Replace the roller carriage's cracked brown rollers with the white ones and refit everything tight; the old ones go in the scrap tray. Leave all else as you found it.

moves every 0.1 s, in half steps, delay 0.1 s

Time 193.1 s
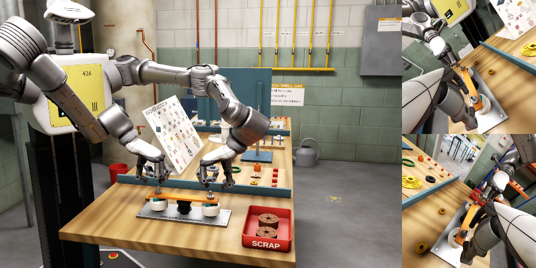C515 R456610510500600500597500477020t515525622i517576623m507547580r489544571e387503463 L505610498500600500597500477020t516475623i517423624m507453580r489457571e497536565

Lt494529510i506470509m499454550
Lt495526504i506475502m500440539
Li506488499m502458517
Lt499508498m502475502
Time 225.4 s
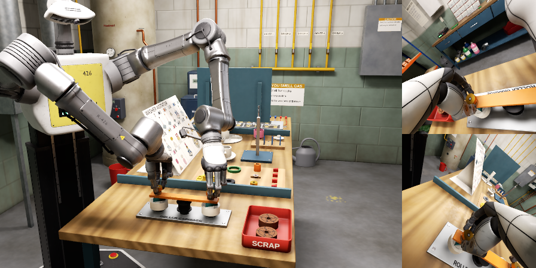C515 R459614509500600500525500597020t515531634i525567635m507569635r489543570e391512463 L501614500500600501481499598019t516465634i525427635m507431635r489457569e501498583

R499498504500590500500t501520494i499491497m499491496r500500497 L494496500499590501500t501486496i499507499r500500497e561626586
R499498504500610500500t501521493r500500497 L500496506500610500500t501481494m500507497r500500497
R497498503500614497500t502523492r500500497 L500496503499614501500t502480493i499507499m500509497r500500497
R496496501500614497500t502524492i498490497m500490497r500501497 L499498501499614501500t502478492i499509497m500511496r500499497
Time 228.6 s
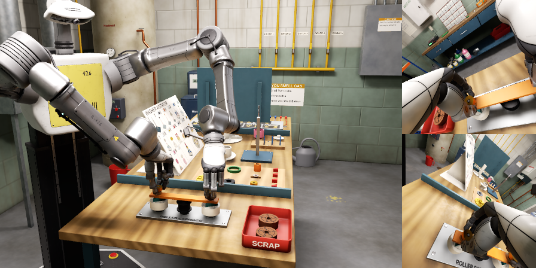C515 R460614509500600500548500588021t515531634i525568635m506568635r489544570e388511461 L500614499500600501506499600018t516467634i525434635m507431635r489457569e505505588

R497496503500614500500t502523492r500500497 L504496507499612501500t502476492i498511497r500500497
R496496504500614500500t502524492i498490497m500490496r500500497 L503496503499614501500t502477492m499513495r500500497
R496496504499612499500t502523492r500500497 L500498503499612501500t501478492r500499497
R497496506499612499500t502523492r500500497e543492533 L500498503500612500500t501479492i498513495m499514494r500499497
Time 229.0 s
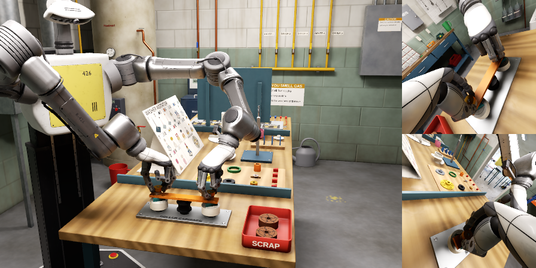C515 R460614509499600501597501525018t516533634i526567635m506567634r489543566e384505460 L501614500501600500577500564018t516465634i526432635m506430635r489457565e510528593

R497498506499614499500t501523492r500501497e561494549 L499498501503614500500t501479492r500499497
R499498504499614499500t501523492i498489496r500501497 L499498501501614499500t501479492r500499497
R500498506497612500500t501523492e576500571 L499496501501612499500t501479492i497512496
R500498506499612501500t501523492r500501498e576500579 L499496501503612497500t501478492r500499499
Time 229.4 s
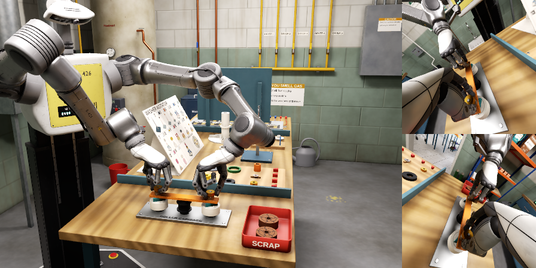C515 R459614509500600501584500446018t516533633i526567635m506567634r489544562e395504469 L502614499499600499599500488017t516465633i527434635m505430635r489455561e501537572

R500496506499602501500t501516495i499492497m500493497r500501499 L497496503503602497500t500485495i498508498m501510496
R500496506499562501500t500505499i500498500m500498500r500500501 L497496503503562497500t500495499i500502499m500503499
R500498506497512500500t500499500i500501500m500501500 L496496504501510499500t500500499i501500500m500499500r500501501
R500498506497452500500 L497496506501452499500t500500499i501499500
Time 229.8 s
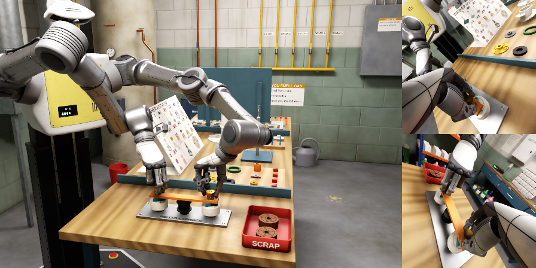C515 R459614509500600501542501409020t516532634i526568635m506568635r489545562e406504480 L502614499500600500577500436019t516467634i526433635m506430635r489454561e489540555

R500498506499410501500t500499500i499501500e454492450 L497498506500410500500i500499500m500499500e548496562
R497498503500390500500t500499500m500500499e436492434 L497500506500388500500t500499500i500498500m500499500
R496498501501386499500t499497500i500503500m500502499 L496498504500384500500t500502501i500496500m500497500
R494498500501386499500t499495500i500505500m500505500r500499503e425508431 L496496501497384500500t499505501i500494500m500495500r500501503
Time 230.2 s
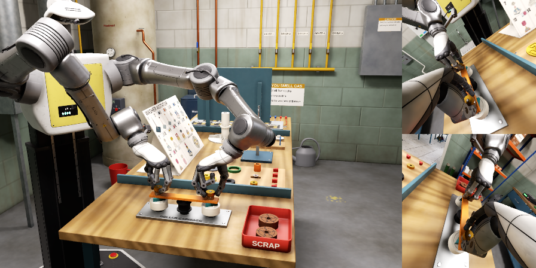C515 R460614510500600499588500452024t515530634i525569635m506570634r489545562e399503473 L502614500501600501600499493022t516467633i527431635m505427636r489455562e498537567

R494498497503386500500i500505500m501506500r500499506 L496496501497384500500t499506500i499495500m501495499r500501506
R496498499503384500500t500498500m501504501r500499506 L496494501496382501500t499504500i499497500m501497499r500501506
R497498497503386500500r500500505 L496494501496384501500m501501500r500500506
R497498497503386500500i500501500m500500501r500500503 L496496501496384501500i500499500
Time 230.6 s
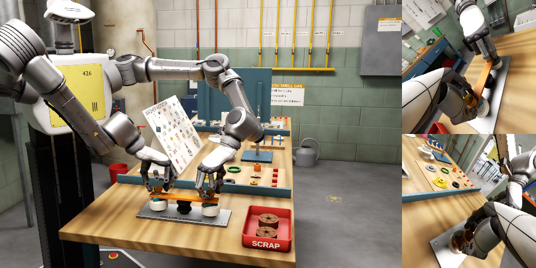C515 R459614510500600499595501532033t515526634i526574635m507576635r489543568e386504461 L502614500502600502572498569033t515473634i526425635m506422635r489457568e509530589

R497498497503386500500t500502500i500499500m500499500r500500502 L493496498496384501500t500498500i500501500m500501500r500500503
R499498496503386500500t501505500i500496500m500495500e531544509 L489496497497384503500t501496500i500499500m500503500
R499498496503396500500t501508501m500495500 L490494498496396501500t501496500m500506500
R496498496501438501500t500499500i500496500m500495500 L499492501496434499500t501496500m500509500
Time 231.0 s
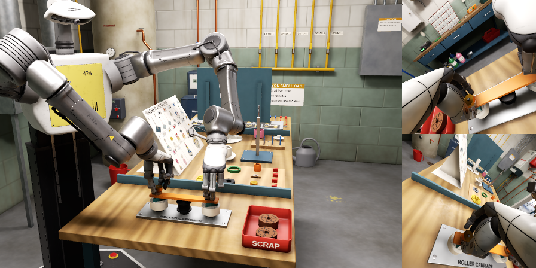C515 R459614509500600499541500591028t515529634i526572635m507573635r489543571e387509461 L501614500499600501499499600030t515471634i526425635m507425635r489457571e507511592

R497496500501478501500i500496500m500495500 Lm500505500
Rm500499500 Lt500497500m500505500
Rt500501500i500501500m500499499 Lt500497500m500500499
Rt501512498i499497499m500495498r500500499 Lt500497500m500500499
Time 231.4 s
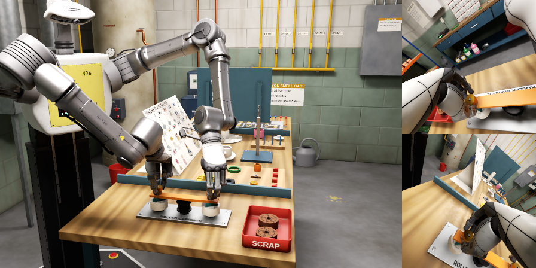C515 R459614509500600500524500597026t515527634i526568635m507570636r489543571e391512463 L501614500500600500480500598024t516467634i526424635m507431636r489457571e501498583

Rt502522494i499493497m500491496r500500497 Lt500493498i499504499m500505498r500500499
Rt502525492i499489497m499489496r500500497 Lt501487496i499508499m500510497r500500497
Rt502522493r500500497 L494496500t500492497i499504499m500507498
Rt502522493i498490497m499489496r500500497 Lt500491497r500500497
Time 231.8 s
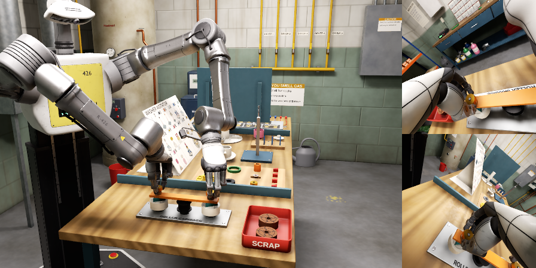C515 R459614509500600500524500597019t516533633i526567634m506568634r489543568e391512463 L501614500500600500480500598019t516465634i525427635m507432635r489457569e501498583

Rt502523493m500490496r500500497 Lt500488496i500503499m500507497r500500497
Rt502523492r500500497 Lt501486495i500505499m500508497r500500497
Rt502523492r500501497 Lt501483494i499507499m500510496r500500497
R497498503500528500500t503532487i498486495m500486494r500501497 L490498498501528501500t502473489i498512497m499515493r500499497
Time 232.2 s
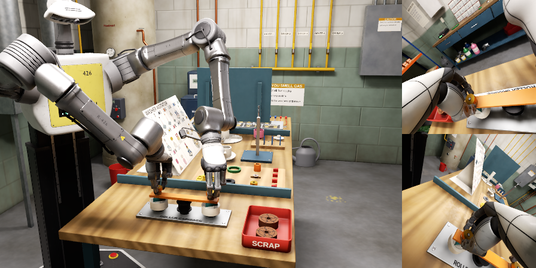C515 R459614509500600500524500597018t516533634i525567635m506567634r490544564e391512463 L501614500500600500480500598019t516465633i526427634m507432635r489457566e500498582

R497498503500572500500t503534485i498484494m500485493 L490498498501574501500t503469486i498514496m499517492r500499497e561616583
R499498504500604500500t503535485i497483494m500483493r500501498 L496496501500604500500t504466485i499514496m499518492r500499497e560652589
R497498503499614499500t504536484 L497496503499614501500t504466485m500517493
R496498501500616497500t504537484r499501499 L497496503499614501500t503466485r500499498
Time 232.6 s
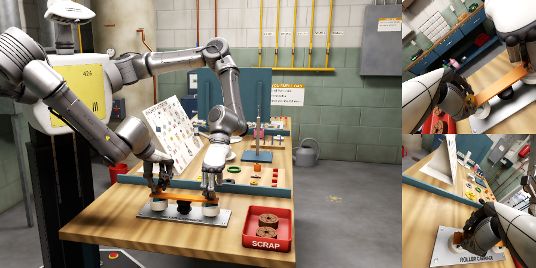C515 R460614509499600500570501571017t516532634i526566634m507566634r489545561e385508460 L501614500501600501533499594017t516464633i526429634m505433634r489455562e509515595

R496498501501616499500t504536484m499485493r499501499 L496496501500614503500t503467485
R497498503500616500500t503534486i497486495m499486493 L494498503500616503500t503467485m501518492r500498499
R496500504497616500500t503531487e557490545 L494498503501616501500t503468485
R497498503497616500500t502530488i498487495m500487494e570496558 L493498504500616500500t503468485m500518491
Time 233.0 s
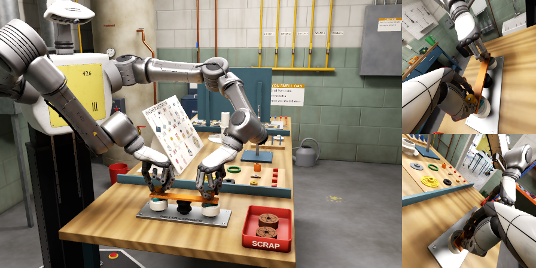C515 R460614509499600501600501496018t516533634i525566635m506567635r488546560e386504462 L502614499500600499592500539017t516464633i526429635m506432635r489454560e508533587

R497498503497616500500t502528490i498488496e575498567 L493498507501616499500t503467485
R497500503497616500500t502529489m499487494e578502575 L493498507504616499500t503467485
R499498504497616500500t502529489 L493498507504616499500t503468485
R494498500496586501500t502527490i498491497m499485494e550512555 L493496507504588499500t502468485
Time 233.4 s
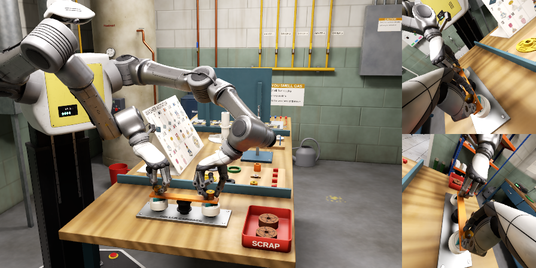C515 R460614510501600502565501424017t516534634i526564634m507569635r488546560e401503475 L502614498499600499592500460016t516464633i526430635m503434635r489453560e496539563

R492498500497542503500t502528489m499482492 L496496513504544496500t504467485i498514495m502515493
Rt502530488i498490496m499480491 Lt504468485i497515495m502511494
Rt502530488 Lt504468485m501511494
Rt502528489m499481492 Lt503469486i498514496m501510495
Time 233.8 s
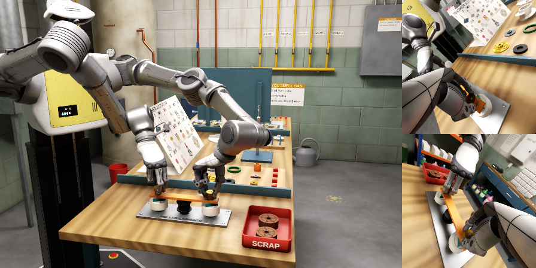C515 R460614510500600501541501409017t516534633i527565635m507570636r488546560e407504482 L501614498500600499576500435013t516464633i525429635m505440633r489453560e488540554

Rt501514496i498495498m500491497 Lt503470487i498513496m500509495
Rt500499500i499500500m500501500 Lt503470487
R496498499499500501500i500501500 Lt503472488i498512496m501508495
R496500499500498500500m500501500 Lt503473489i499511497
R496500501499470499500t500500499i499500500m500501500 Lt503473489m501507496
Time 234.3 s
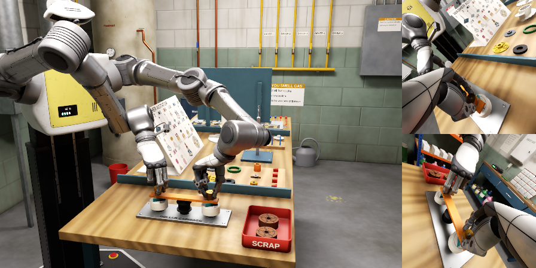C515 R460614509500600500541501409021t516532634i527567635m506571636r488546560e407504482 L501614498500600499576500435014t516464633i525429635m505440633r489453560e488540554

R496498501499428499500t500499500i499501500m500498499r500499502e463492458 Lt503474489
R496498501500400500500i498501500m500495499r501497511 Lt503474490
R496496501500390500500t500508499i498496499m500495498e431500428 Lt502475490i498510497
R496498501500416500500t502523493i498489497m500490496r500500504 Lt503474490
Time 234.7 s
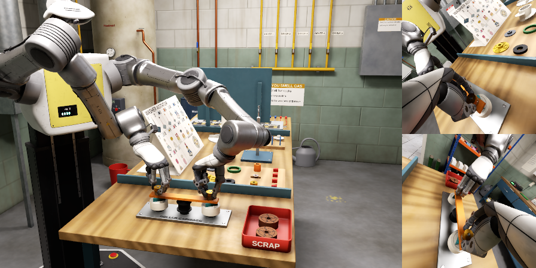C515 R460614509500600500575500434023t515530634i526568635m506570635r489544564e401503475 L500614498500600499576500435014t516464633i526429635m505440633r489453560e488540554

R496498501500458500500t504535486i497482494m500485493r500501497 Lt503474490
R499498504t504535485i497480492m499485493r500500497 Lt503473489i499511497
Rt503534485i497478492r500500497 Lt503473489
Rt503533486r500500497 Lt503472489m501508496
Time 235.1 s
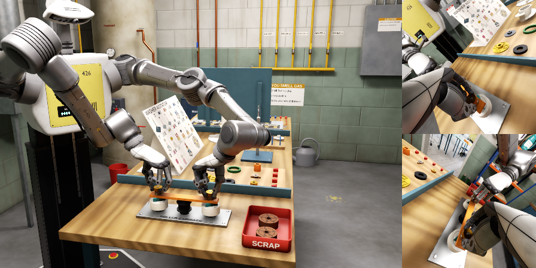C515 R459614509500600500594500467017t516534633i525569635m507567634r489544567e394503468 L500614498500600500576500435014t516464633i525429635m505440633r489453560e488540554

Rt503534485 Lt503472488
R500498506t503533485i496479492m501487494r500501497 Lt503472489
R503498509t503531487i496480493m501488495r500501497 Lt503473489
R504498510t502529488i496482493m500489495 Lt503474489m500507496
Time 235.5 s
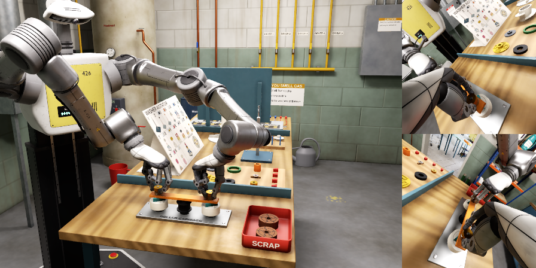C515 R459614509500600500594500467017t516534633i527568635m506567634r489544563e393503468 L500614498500600500576500435014t516464633i526429635m506440633r489453560e488540554

Rt502527489i496483494m500490496r500501498 Lt502474490i498510497
Rt502525490i496485494m500491496 Lt502475490
Rt501524491i496486495m500492497r500501499 Lt502475490
Rt501524491 Lt502474490
R503496509500528500500t503532487i496482493m500489495e519502517 Lt502474489
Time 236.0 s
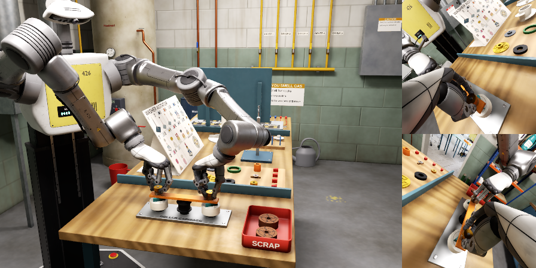C515 R459614509500600500594500467018t516533634i526568635m506567634r489546560e394503468 L500614498500600500576500435014t516465633i526429635m505440633r489453560e488540554

R503498509500572500500t503534485i497480492m500487494e549500548 Lt503473489i498511497
R504498510500602500500t503535484e565504565 Lt503474489
R504498510497612500500t503536484i497481493e568512571 Lt503473489
R500498506496586501500t503535485i496485494m499484493e548512553 Lt503473489
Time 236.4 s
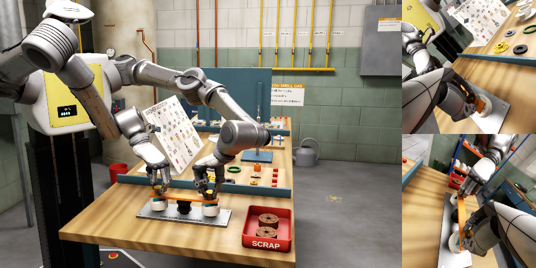C515 R460614510500600502565501424016t516534633i526564634m507569635r489546560e401503476 L500614498500600499576500435014t516465633i525429635m505440633r489453560e488540554

R496498504499542501500t503534485i497487495m499481492 Lt503473489
R493498501499512501500t503533485i497488495 Lt503473489
Rt502529487i498490496m499478490 Lt503473489
Rt501526489i498492497m498479492 Lt503474490
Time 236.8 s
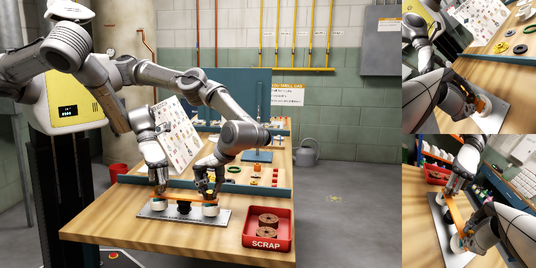C515 R461614510500600501541500409013t517537633i525561633m508572636r489546560e408504483 L501614498500600499576500435014t516464633i525429635m505440633r489453560e488540554

Rt500513496i499496499m499490497 Lt501487496i499505499m500503498
Rt500501500i500499500m499500500 Lt500500499i500499500m500499500
Rt500499500i500500499 L504496516501498499500t500501500
Ri500500499m500500499 Li500499500
R493500498t500500499i500500499m500500499 Lt500499500i500499500m501498500
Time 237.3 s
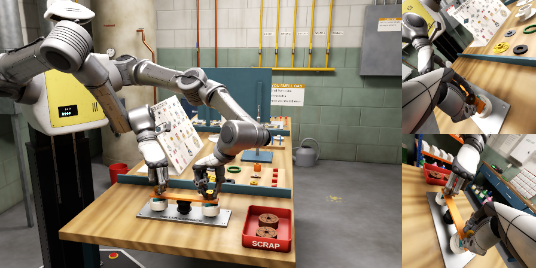C515 R461614510500600500541500409017t516535633i526563634m507574636r489546560e408504483 L500614498500600500576500435017t516467634i525428635m504439634r489453560e489540554

R493500498500498500500t500500499i499500499m500500499 Lt500500499i500498500m501497500
Rt499495500i499505500m500504500r500500501 Lt499504499i500494500m501492500r500501501
R494498500t499493501i499509501m500504500r500498505 Lt499505500m501488500r500502505
R496492499t499492501i499510501m500504500r500499506 L501492507t499505500i500496500m501489500
